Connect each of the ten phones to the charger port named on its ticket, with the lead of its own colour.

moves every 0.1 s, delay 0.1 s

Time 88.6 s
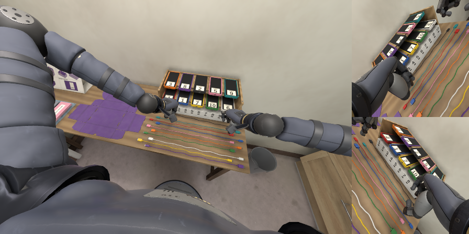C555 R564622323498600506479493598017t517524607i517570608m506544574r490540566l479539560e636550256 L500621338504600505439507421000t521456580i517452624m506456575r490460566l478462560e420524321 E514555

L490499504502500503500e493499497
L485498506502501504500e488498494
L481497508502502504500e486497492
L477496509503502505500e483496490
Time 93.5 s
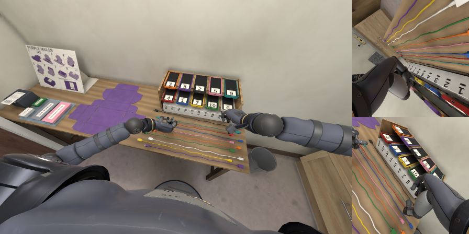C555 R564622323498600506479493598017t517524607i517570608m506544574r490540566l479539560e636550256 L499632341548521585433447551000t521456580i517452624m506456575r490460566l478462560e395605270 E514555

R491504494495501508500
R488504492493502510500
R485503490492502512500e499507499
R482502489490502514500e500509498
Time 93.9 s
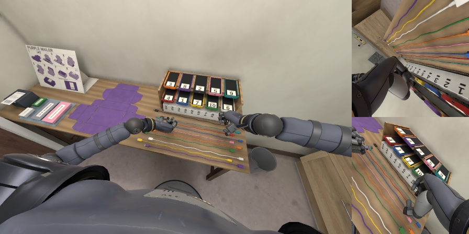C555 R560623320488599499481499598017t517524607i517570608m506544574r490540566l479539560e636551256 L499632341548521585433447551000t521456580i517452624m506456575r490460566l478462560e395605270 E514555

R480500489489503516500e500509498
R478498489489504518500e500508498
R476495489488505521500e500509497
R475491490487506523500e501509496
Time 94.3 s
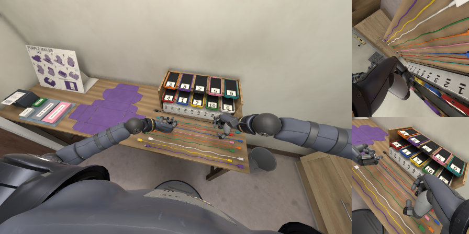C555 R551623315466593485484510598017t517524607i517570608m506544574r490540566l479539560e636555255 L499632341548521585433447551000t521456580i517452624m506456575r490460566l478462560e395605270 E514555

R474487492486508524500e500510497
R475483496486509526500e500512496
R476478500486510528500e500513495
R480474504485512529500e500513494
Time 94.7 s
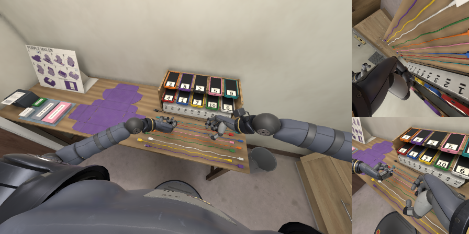C555 R540618311438574475488523597017t517524607i517570608m506544574r490540566l479539560e636559254 L499632341548521585433447551000t521456580i517452624m506456575r490460566l478462560e395605270 E514555

R483471508484515530500
R487469513484517532500
R492468518483518533500
R499468523480520533500
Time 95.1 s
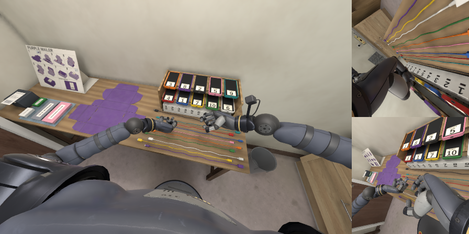C555 R530603315407529479493543590017t517524607i517570608m506544574r490540566l479539560e636565251 L499632341548521585433447551000t521456580i517452624m506456575r490460566l478462560e395605270 E514555

R505469527478522534500
R511472530476523536500e497517494
R517478531473523538500e496519494
R522485532470523538500
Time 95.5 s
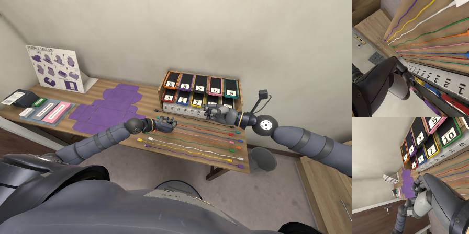C555 R531588327403478509492566575017t517524607i517570608m506544574r490540566l479539560e636571249 L499632341548521585433447551000t521456580i517452624m506456575r490460566l478462560e395605270 E514555

R527493531468523539500
R530501528467522540500
R532511524466522541500
R532520519466521540500e492524488
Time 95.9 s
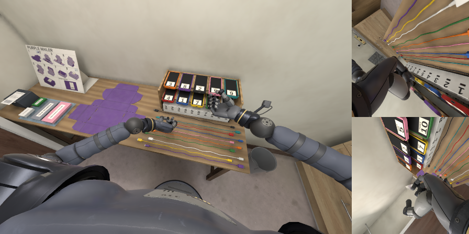C555 R543583342437447556469584544017t517524607i517570608m506544574r490540566l479539560e634579245 L499632341548521585433447551000t521456580i517452624m506456575r490460566l478462560e395604270 E514555

R531528514466520539500e491524487
R529534508466519538500e492521487
R525538502467518536500e492519487
R520541495468517534500e492518486
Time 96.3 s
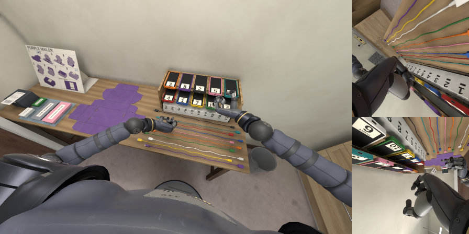C555 R559595350488464593432571518017t517524607i517570608m506544574r490540566l479539560e630589240 L499632341548521585433447551000t521456580i517452624m506456575r490460566l478462560e395605270 E514555

R516541490469516533500e492517486
R512540487471515531500e492515486
R508537484473514528500e492513487
R505534482475513525500e493512487
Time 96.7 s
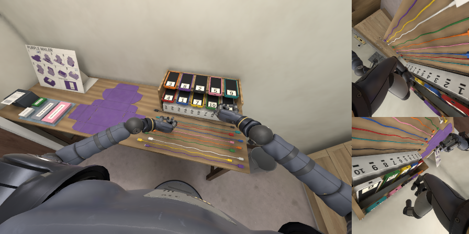C555 R567614347517512598408538512017t517524607i517570608m506544574r490540566l479539560e627595235 L499632341548521585433447551000t521456580i517452624m506456575r490460566l478462560e395604270 E514555

R502530480477511523500e494510488
R499525480479509521500e494509488
R498521482482508518500e494508490
R497518484484507515500e495507491
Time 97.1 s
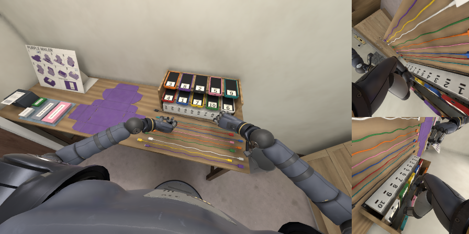C555 R568629338522551583402510519017t517524607i517570608m506544574r490540566l479539560e625600229 L499632341548521585433447551000t521456580i517452624m506456575r490460566l478462560e395604270 E514555

R497514486487506512500e496505493
R497510488490505510500e497503494
R498507490492503508500e498503495
R498504494495502505500e499502497
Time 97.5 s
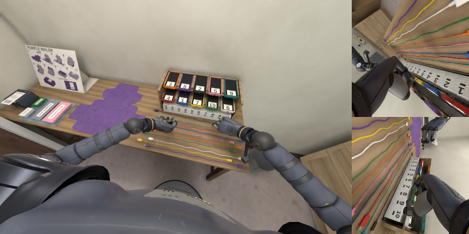C555 R567636332517570569404496528017t517524607i517570608m506544574r490540566l479539560e623602226 L499632341548521585433447551000t521456580i517452624m506456575r490460566l478462560e395605270 E514555

hold
hold
R500500500
hold
hold
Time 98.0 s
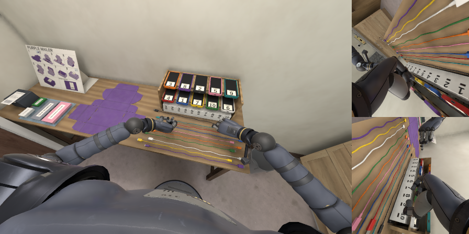C555 R567637330515574566405493530017t517524607i517570608m506544574r490540566l479539560e623603225 L499632341548521585433447551000t521456580i517452624m506456575r490460566l478462560e395605270 E514555

R502501496499503500500t500502499i500498499 L507500500
R504502493499507500500t501509497i502491496m500500498r500500498l500500498 L516501500
R506504488499512501500t500503499i500497499m499500500r500500499l500500499 L528501500
R508505484499516501500t500509497i501492497m500500498r500501498l500500498 L537501500
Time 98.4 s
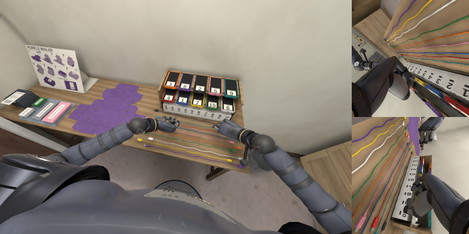C555 R568638328518574564406493534013t517527605i518566606m506544573r490540566l479539559e622604223 L502632341548521585433447551000t521456580i517452624m506456575r490460566l478462560e398607270 E514555

R509505482499518500500t500498501i500500501m500500501r500500501l500500501 L543501500e542527505
R510505481499519500500t500496502i499503502 L545501501e545525505
R510504481499519501500m500500502 L542502500e542520504
R510504481499519501500 L536501500e536515504
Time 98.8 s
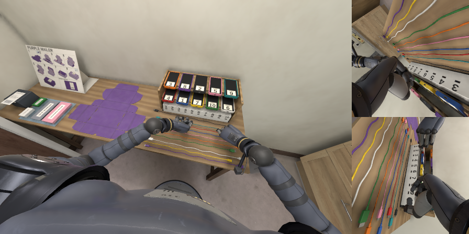C555 R572640320534576555420493559011t517528606i518565607m506543574r490540566l478539559e613611212 L522633341548521585433447551000t521456580i517452624m506456575r490460566l478462560e415618273 E514555

R510503481499519500500 L527501500e527510503
R510502481499519500500 L519500500500500499500e518506502
R510500481499519500500 L509501500e509503501
R509500481499519501500 L503500500e503501500
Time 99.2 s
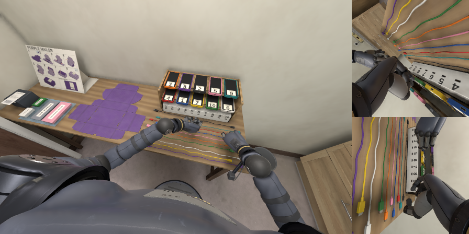C555 R578641311547577543439493579013t517527606i517567608m506543574r490540566l478539559e600617201 L532634341548520585432447551000t521456580i517452624m506456575r490460566l478462560e427623274 E514555

R509500481499519501500
R509501481499519501500
R510501481499519501500
R510503481500519501500
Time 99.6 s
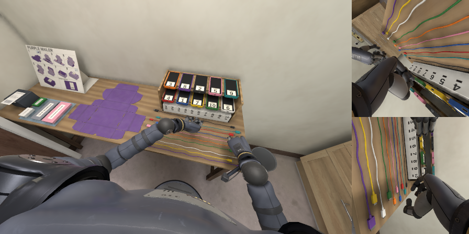C555 R582642303555579527464493593013t517527606i517567608m506543574r490540566l478539559e585621193 L533634342548520585432447551000t521456580i517452624m506456575r490460566l478462560e428623274 E514555

R510506482500519500500
R509509481499519500500e470501491
R509514481499519501500e486499493
R510519482500518501500e497497493
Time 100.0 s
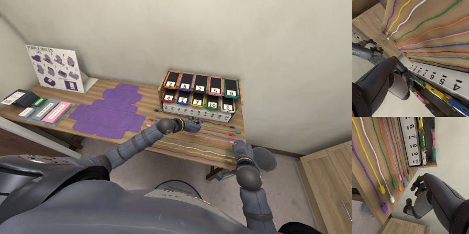C555 R586644295559579513488493599013t517527606i517567608m506543574r490540566l478539559e571622188 L533634342548520585432447551000t521456580i517452624m506456575r490460566l478462560e428623274 E514555

R509524484500517501500e497498494
R508524485500515501500e500498496
R505520489500512501500e498499498
R504514492500508500500
